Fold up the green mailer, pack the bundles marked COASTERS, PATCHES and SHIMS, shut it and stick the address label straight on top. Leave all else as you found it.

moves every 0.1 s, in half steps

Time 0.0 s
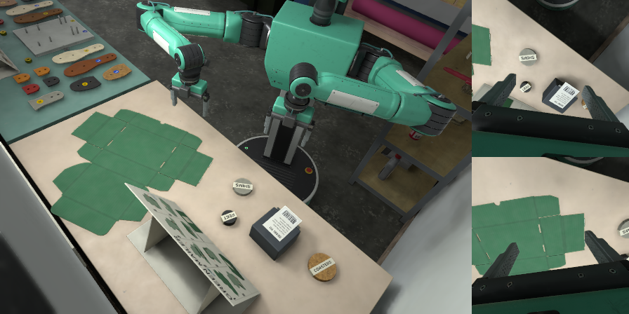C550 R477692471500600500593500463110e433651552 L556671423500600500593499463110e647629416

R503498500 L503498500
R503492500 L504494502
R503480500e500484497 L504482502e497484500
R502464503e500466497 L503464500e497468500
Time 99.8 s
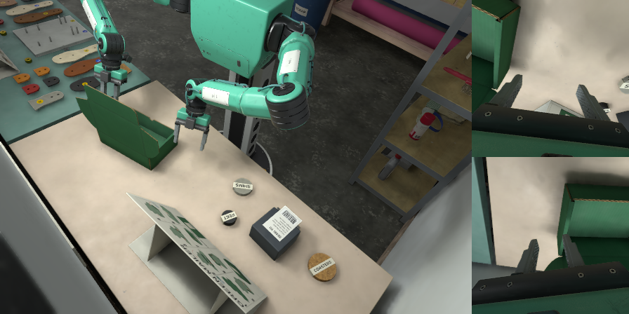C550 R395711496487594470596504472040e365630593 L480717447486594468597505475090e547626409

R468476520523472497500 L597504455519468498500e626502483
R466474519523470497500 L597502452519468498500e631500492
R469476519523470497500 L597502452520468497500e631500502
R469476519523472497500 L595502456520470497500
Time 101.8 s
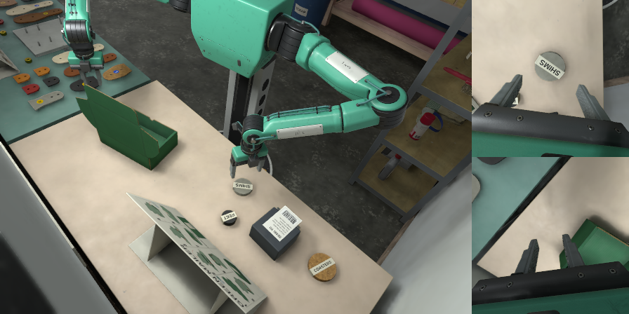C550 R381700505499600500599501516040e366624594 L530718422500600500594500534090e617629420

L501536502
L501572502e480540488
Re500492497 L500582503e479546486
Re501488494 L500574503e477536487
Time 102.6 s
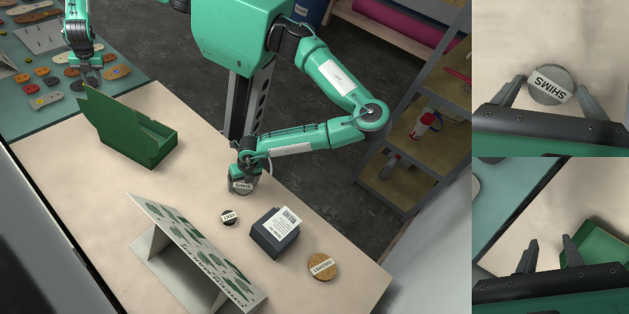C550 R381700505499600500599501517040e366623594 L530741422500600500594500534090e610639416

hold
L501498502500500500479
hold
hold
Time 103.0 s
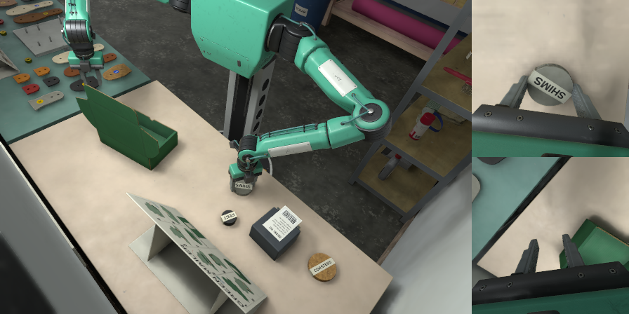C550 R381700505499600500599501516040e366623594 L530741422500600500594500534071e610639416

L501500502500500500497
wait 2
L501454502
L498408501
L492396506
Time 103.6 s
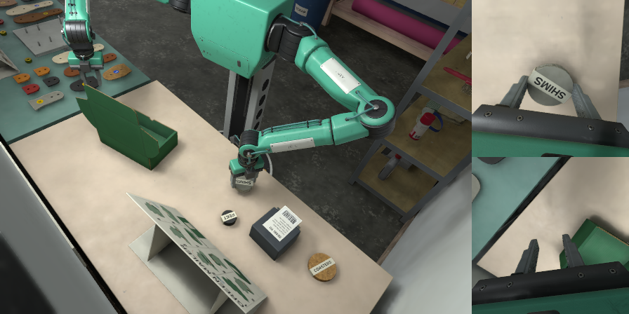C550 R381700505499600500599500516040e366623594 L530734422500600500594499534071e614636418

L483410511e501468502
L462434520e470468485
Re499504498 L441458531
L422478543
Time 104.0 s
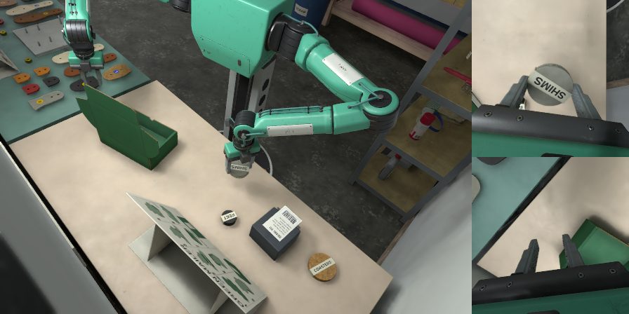C550 R381700505499600500599501516040e366623594 L522717426500600500594500534071e609630416

L410490547
L405494551e380494464
L405496551498500501500e381492471
L405498551e380500480
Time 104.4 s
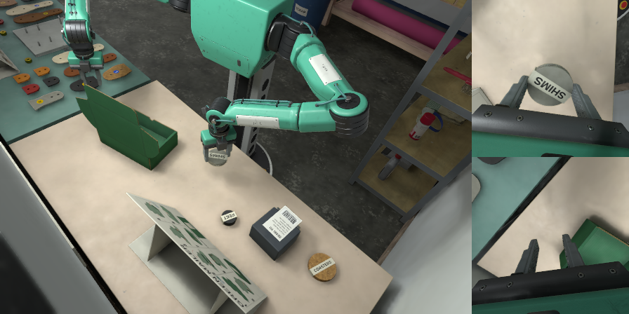C550 R381700505499600500599501516040e366623594 L502715437501600500594500534071e584629408

L408500552e382506488
L405496551e382504496
L405496551e381504504
L405498551e385510512
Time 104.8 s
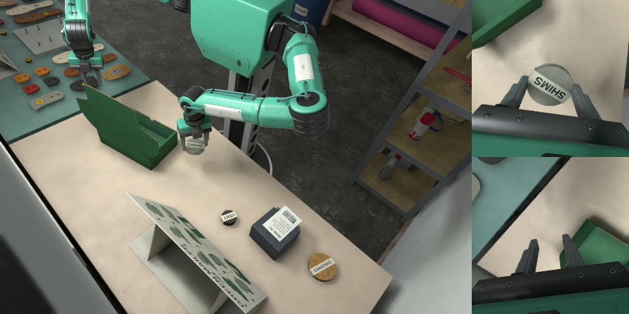C550 R381700505499600500599501516040e366623594 L481715448501600500594499534071e558630407

L407498550e390508518
L407496550
L410494550
L410498550
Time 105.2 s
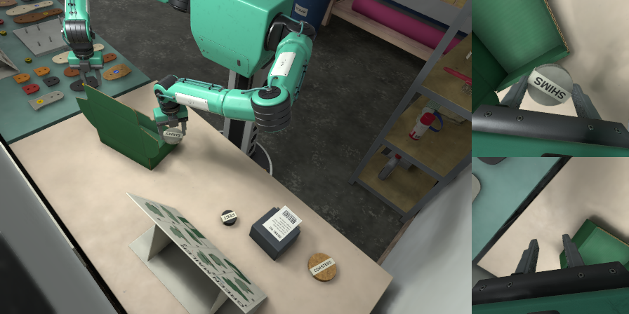C550 R381700505499600500599501516040e366623594 L460715459501600500594499534071e535632412

L407496550e404508540
L407496550
L405496551
L408496552
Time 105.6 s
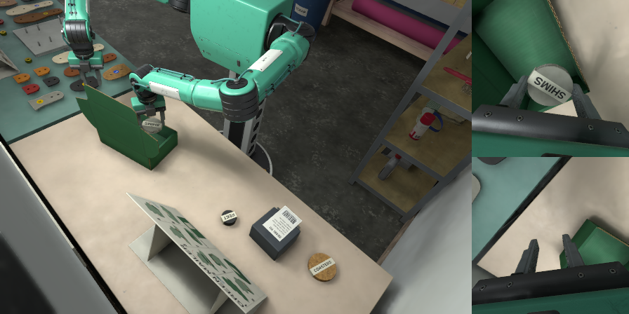C550 R381700505499600500599500516040e366623594 L442714469501600500594499534071e514634422

L410498550e416516558
L410500547e420510563
L419508543
L442536533
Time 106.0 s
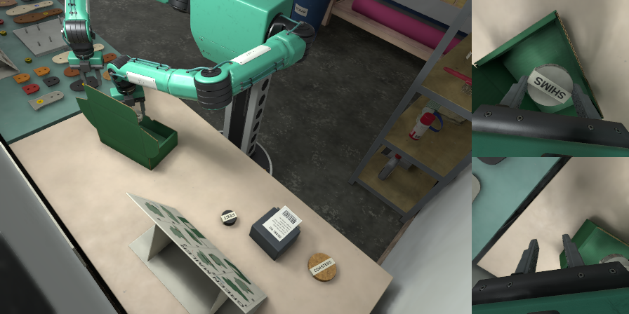C550 R381700505499600500599501516040e366623594 L421715479501600500594499534071e497637436

L468566517
L491586505
L501590502e488552520
L504576499
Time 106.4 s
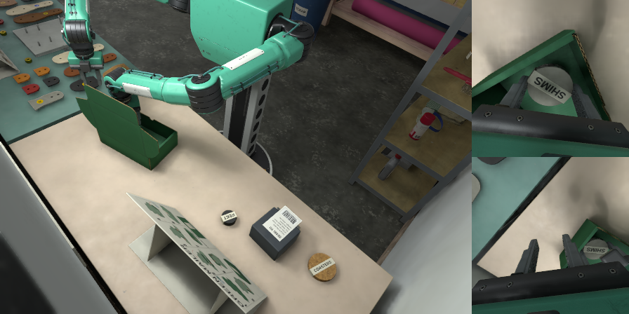C550 R381700505499600500599501516040e366623594 L415733483501600500594499534071e492648442

L503554500
L503528500
L503508500498500501506
hold
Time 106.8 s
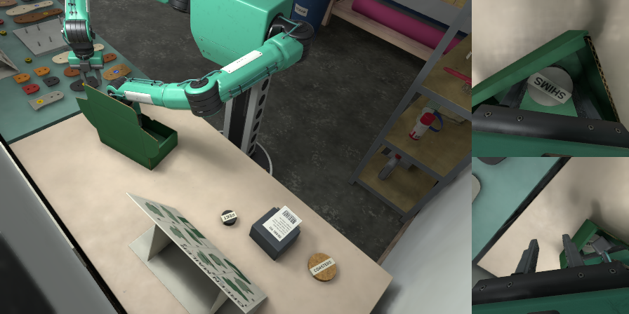C550 R381700505499600500599501516040e366623594 L415740483501600500594500534077e492653443

hold
hold
L503496500
hold
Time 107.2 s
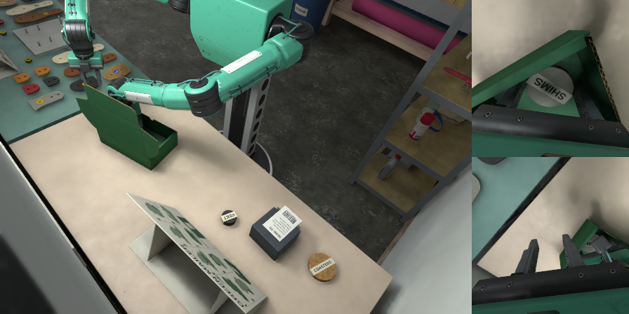C550 R381700505499600500599500516040e366623594 L415741483500600499594500534077e492653443

hold
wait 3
L503498498
hold
hold
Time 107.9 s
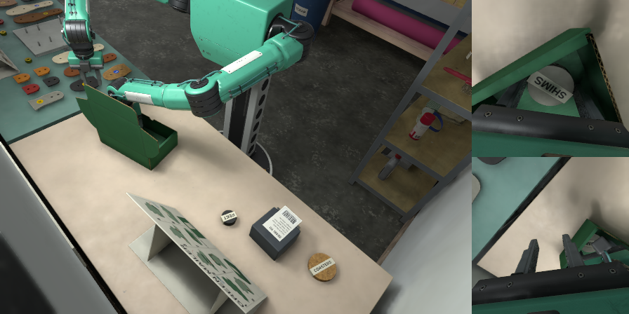C550 R381700505499600500599500516040e366623594 L415740482500600499594500534077e492653443

hold
L503452500
L504410499
L511400494e508440481
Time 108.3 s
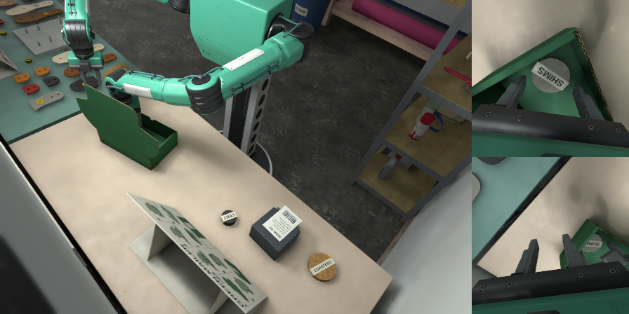C550 R381700505499600500599500516040e366623594 L415728482500600499594500534077e493648441

L523414490e519442475
L540434476500502500500
L560456466500504500529
L578478454500506500500
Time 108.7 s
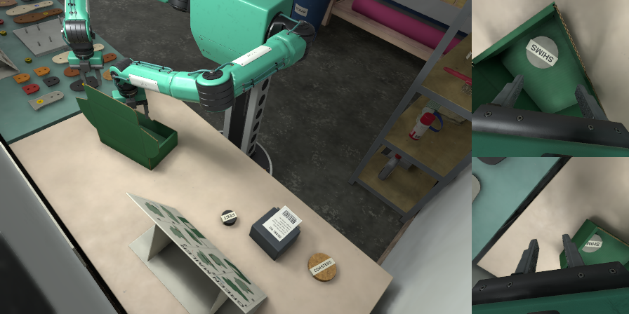C550 R381700505500600500599500516040e366622594 L425716477500600499595501532096e500637433

Re500498497 L588490447500508500500e572484443
Re500506500 L594496444499508498500e577484442
L595496446499506498500e582486449
L595498446499506498500e589486451
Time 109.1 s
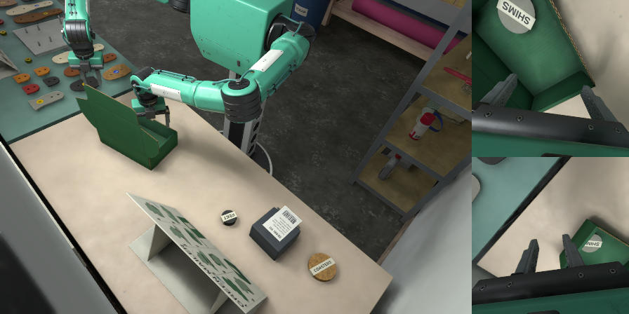C550 R381700505500600500599500516040e366623594 L444715464500600499596501527106e518633420

L592498446500506500500e588490457
Re499500496 L594498444500506500500e592492461
L594498444499508498500e594490467
L595498446500508497500e596494473
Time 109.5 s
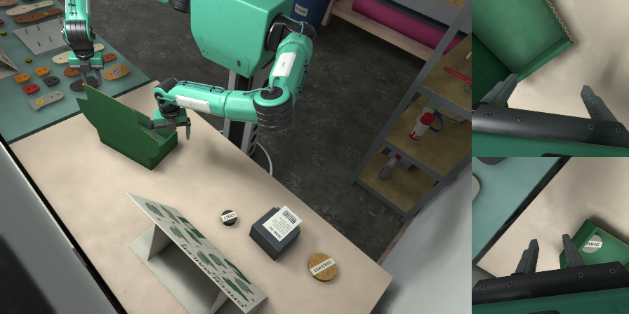C550 R381700505499600500599500516040e366623594 L464715452499600498598501521106e539631411

L592494446499506498500e600490478
L592498446499506498500e603496483
L592496446500508500500e604492490
L592498446500508500500e606492496
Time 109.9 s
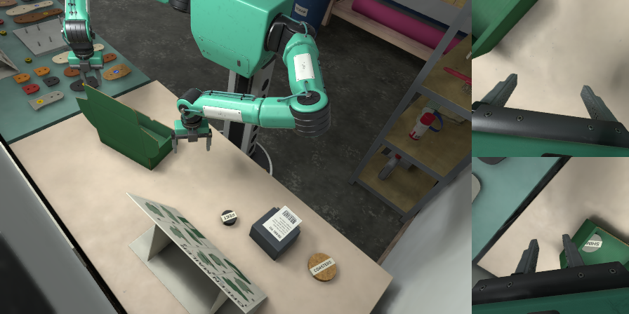C550 R381700505499600500599500516040e366623594 L484715440499600498599501516106e562629407

L594498444499506498500e610492501
L594496444499506498500e610498508
L594496444499506498500e608498515
L593500447499506498500e607498520
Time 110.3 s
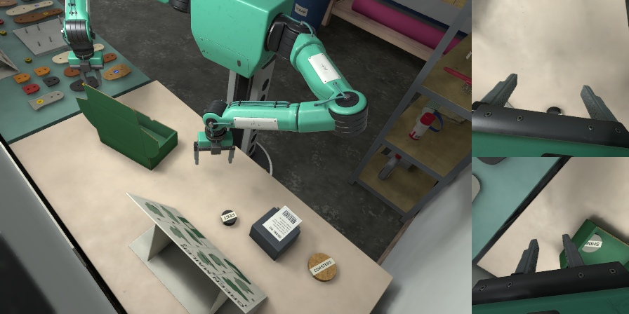C550 R381700505499600500599500516040e366623594 L504714428499600497599501511106e586628409

L592498446498506501500e606500529
L592496446498508501500e601506535
L593496447499508498500e596506539
L592496446499506498500e592506543
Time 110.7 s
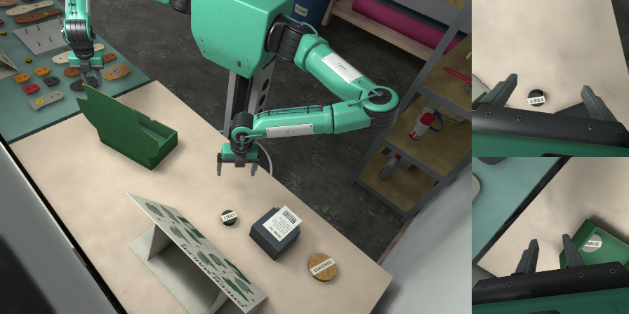C550 R381700505499600500599500516040e366624594 L524714416499600496600501506106e609629416

L592498446499506498500e583510544
L591498447499506498500e577514546
L591498447500506500500e575512550
L592496446500508500500e572514553
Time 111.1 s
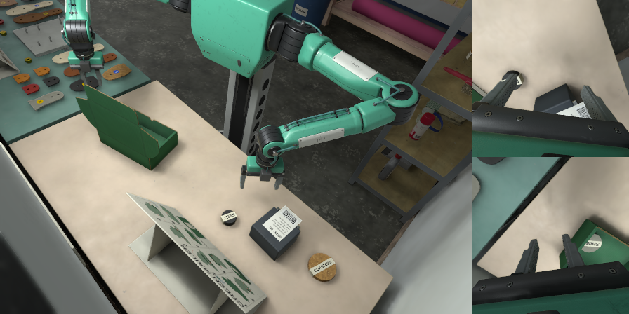C550 R381700505499600500599500516040e366623594 L543714404498600496600502501106e628631427

L592496446497508500500e561514552
L592498446497506500500e553514548
L589496445499506498500
L589498445499508498500
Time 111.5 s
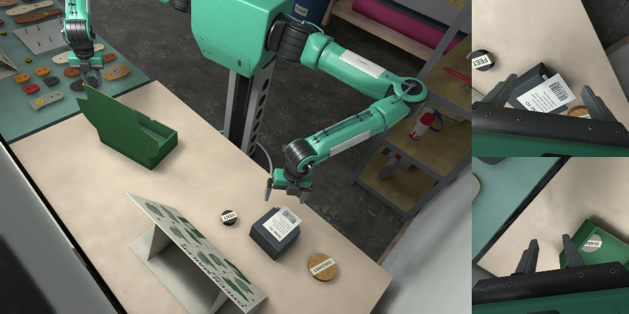C550 R381700505499600500599501516040e366623594 L563713391499600495600501495106e641635438

L584498445498510501500
L577500440498514501500
L570502430497518500500
L556504426496522498500
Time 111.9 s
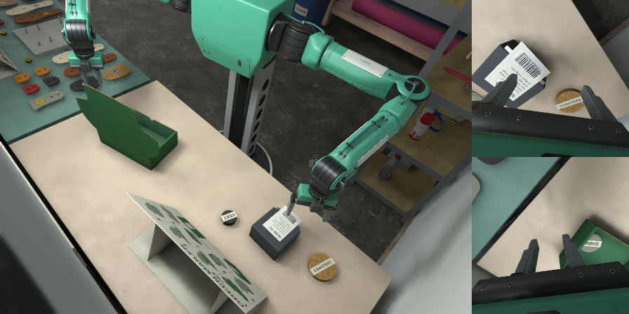C550 R381700505499600500599501516040e366623594 L578714379497600494599502486106e645636444

L548508422494526499500
L539508416496530501500
L533510413496534501500e465488462
Re500496497 L529510411493536501500e458486456
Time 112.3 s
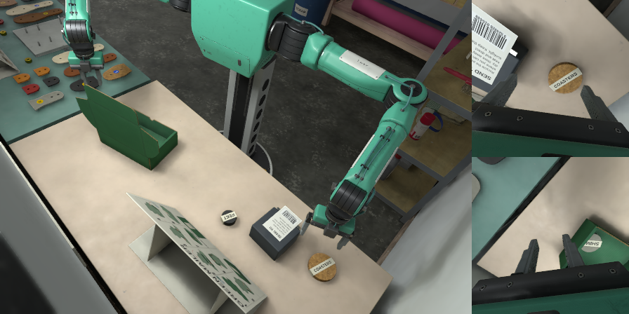C550 R381700505499600500599501516040e366623594 L587716360495600492593501464106e640635438

L526510419493534501500
L516504449494522499500
L505500483
hold
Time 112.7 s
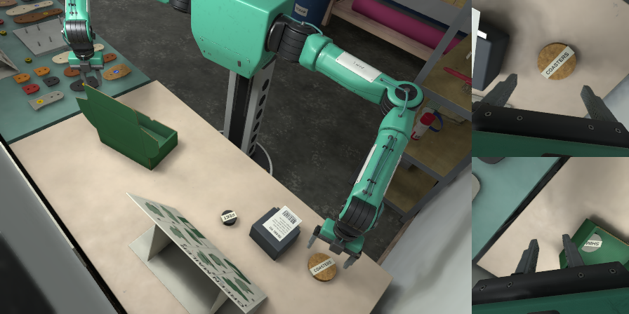C550 R381700505499600500599501517040e366623594 L591718348494599490586500449106e635634433

hold
hold
hold
hold
L498498504
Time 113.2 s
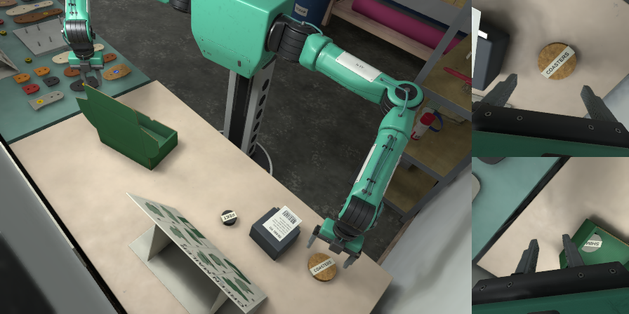C550 R381700505499600500599501516040e366623594 L591718348494599489586500449106e635634433

hold
hold
hold
L506532501
L513568497
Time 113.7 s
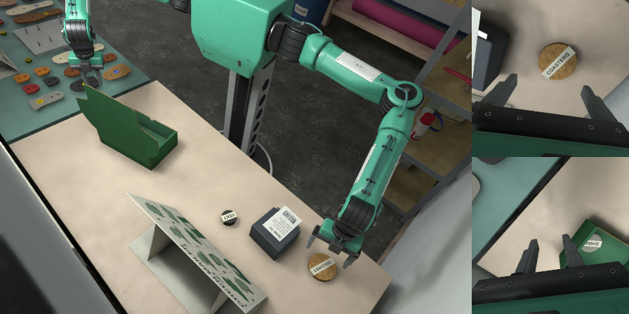C550 R381700505499600500599501516040e366623594 L590719348494599489586500449106e634634432

L518582496
L513574497
L507562499
L501546502
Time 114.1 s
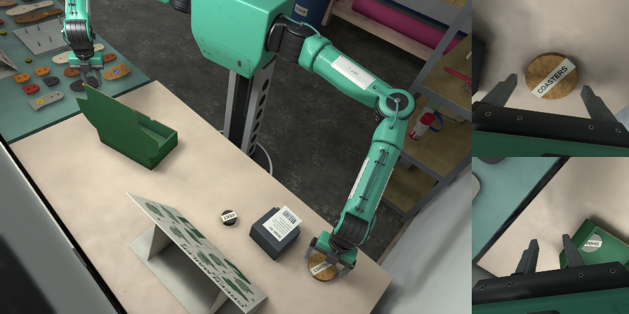C550 R381700505499600500599501516040e366623594 L594737347494599489586500449106e630638428

L501526504
hold
hold
L498496501500500500480
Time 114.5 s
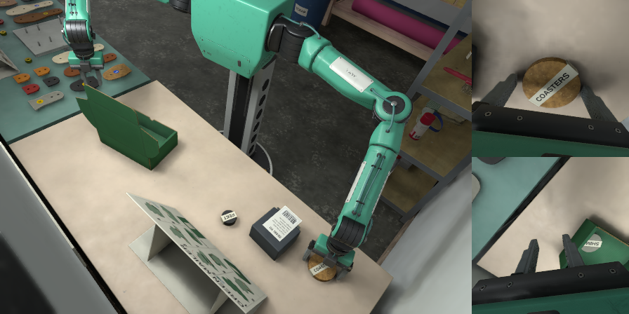C550 R381700505499600500599501516040e366623594 L594741348494599489586499449106e629640428

hold
hold
hold
hold
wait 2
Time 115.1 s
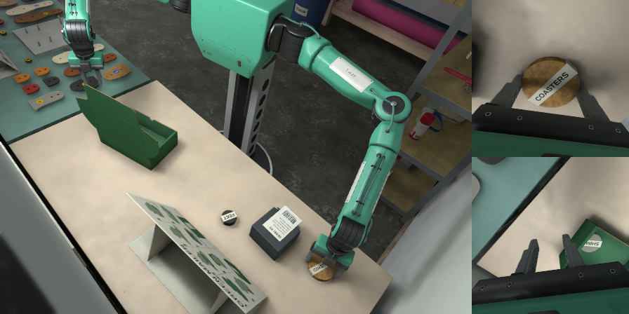C550 R381700505499600500599501516040e366623594 L593741347494599489586500449088e629640427

L501452502
L500406503
L497394512
L494406525
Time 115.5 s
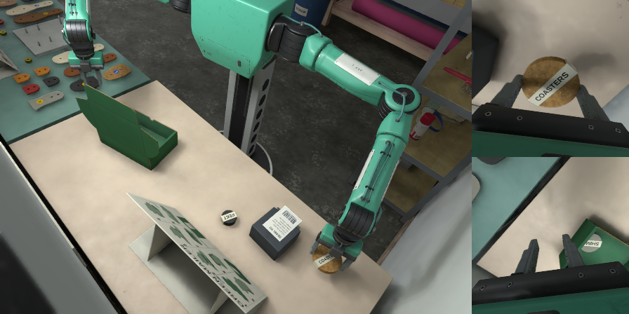C550 R381700505499600500599501516040e366623594 L593723349494599489586499449088e634637432

L486430544
L478450563
L471472583
L464484597
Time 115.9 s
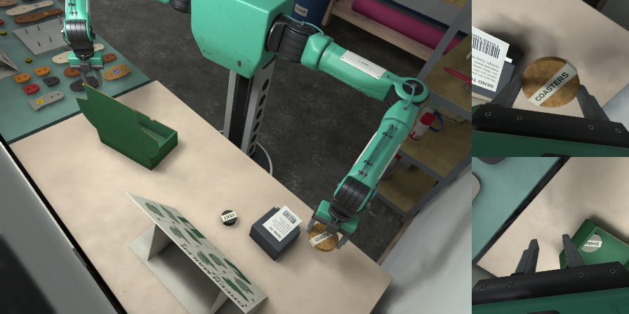C550 R381700505499600500599501516040e366623594 L588714363494599489586499449088e643636441

L457490597
L446494590
L434496577
L425498569
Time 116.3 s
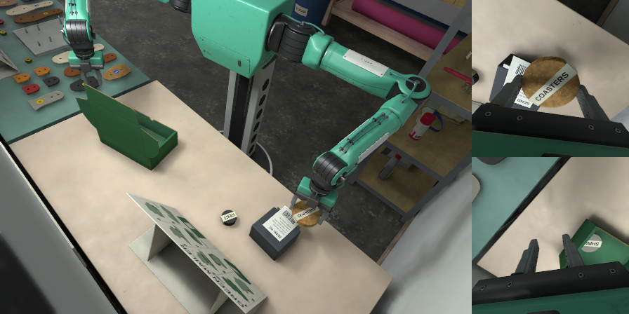C550 R381700505499600500599501516040e366623594 L575713382494599489586499449088e648638447

L414498562
L409498556e465488459
Re499506498 L405498554e453482450
L405500551e447480445
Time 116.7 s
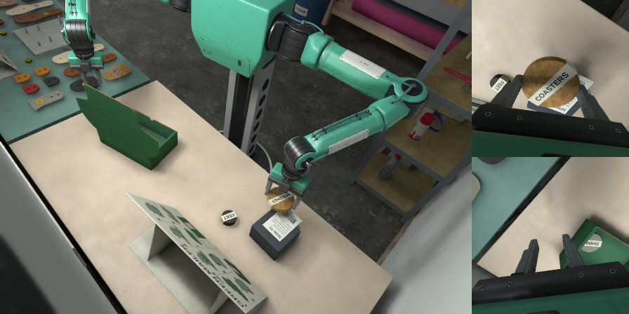C550 R381700505499600500599501516040e366623594 L556713393494599489586500449088e641635439

L404498550
L404498552
L405500554500500500500
L404498552e418486440
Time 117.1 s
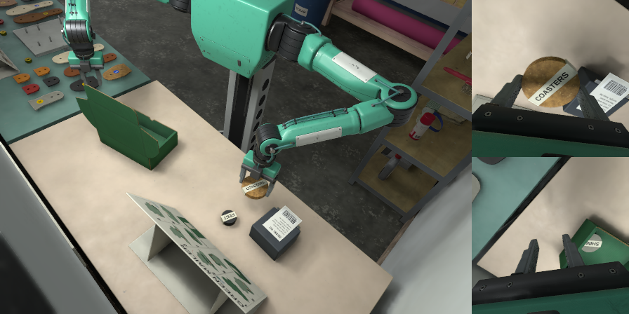C550 R381700505499600500599501516040e366624594 L534714405494599489586499449088e627632427

L405498551e406484442
L404498550e404486446
L404500552e395492450
L405500551e397496456
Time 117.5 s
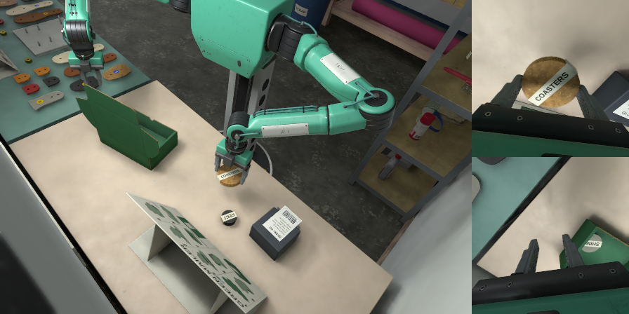C550 R381700505499600500599501516040e366624594 L513714416495599490586500449088e607629415

L405498551e392496463
L405498551e387500469
L405498551498500501500e385504476
L404498550e387502482
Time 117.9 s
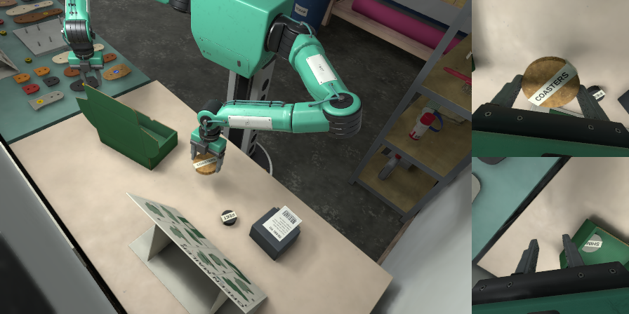C550 R381700505499600500599501516040e366624594 L492714427494599489586499449088e582629408

L405498551e387502489
L405498551e388502496
L405498551e388504504
L405500551
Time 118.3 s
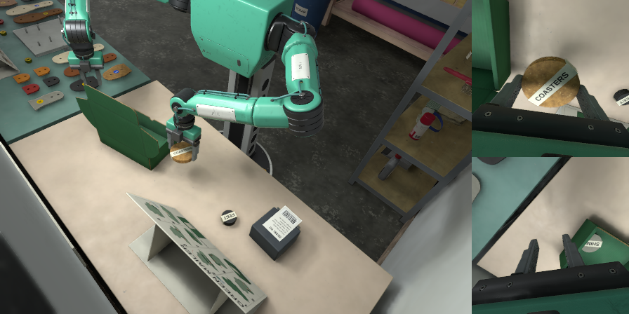C550 R381700505499600500599501516040e366623594 L471714438495599489586499449088e557629407

L407500550
L405498551
L407498550e397506530
L405498551
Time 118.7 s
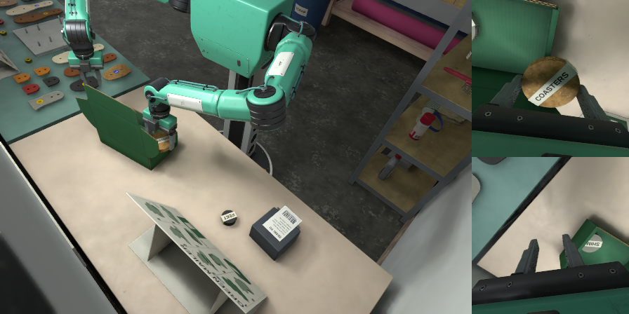C550 R381700505499600500599501516040e366624594 L453714447495599490586499449088e534632413

L407498550
L408500552
L409502549e410514550
L418510544e420516550
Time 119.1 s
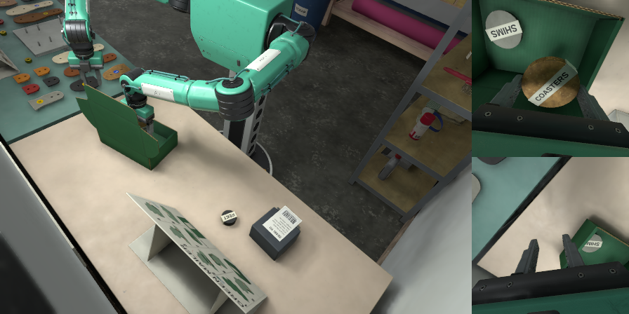C550 R381700505499600500599501516040e366624594 L429715460495599490586499449088e514635422

L443536532e441528541
L469566519
L489586506
L498590501
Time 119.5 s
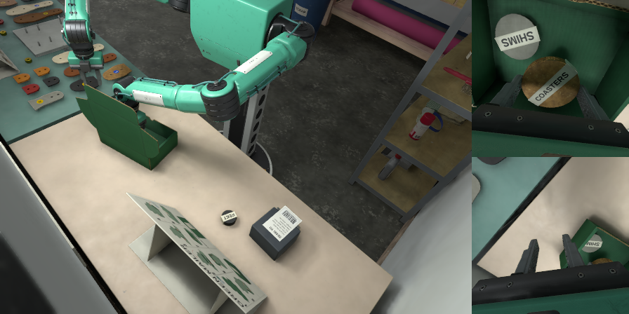C550 R381700505499600500599501516040e366623594 L422730463495599490586499449088e504643429

L504578499
L503556500
L504528502e495514507
L503508500498502501506
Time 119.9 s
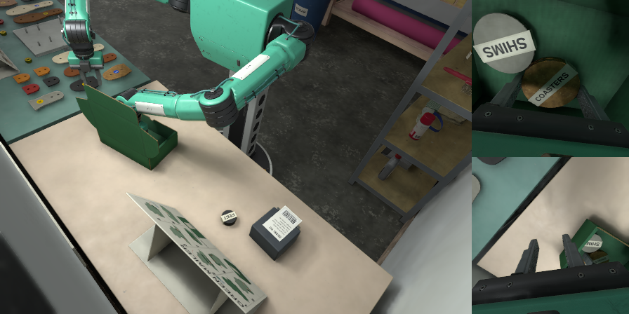C550 R381700505499600500599500516040e366624594 L423740463494599490586500449089e503651431

hold
L503498500
hold
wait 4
L504498499
